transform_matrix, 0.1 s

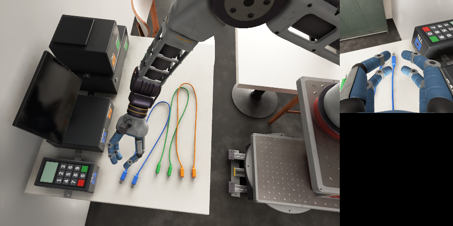R 845 174 69, 19 80 -57, 97 -24 -1, 20, tips 18 -18 147, 18 18 146, -18 18 146, -18 -18 146. Camera 712 311 759, 1 -41 -91, -99 -11 4
matrix: 0.147 0.970 0.192 0.845 0.551 -0.242 0.799 0.174 0.822 -0.011 -0.570 0.069; gripper: 0.020; thumb: 0.018 -0.018 0.147; index: 0.018 0.018 0.146; middle: -0.018 0.018 0.146; ring: -0.018 -0.018 0.146

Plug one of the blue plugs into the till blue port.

matrix: 0.147 0.969 0.199 0.846 0.550 -0.247 0.798 0.174 0.822 -0.008 -0.570 0.062; gripper: 0.021; index: 0.018 0.018 0.147; middle: -0.018 0.018 0.147; ring: -0.018 -0.018 0.147
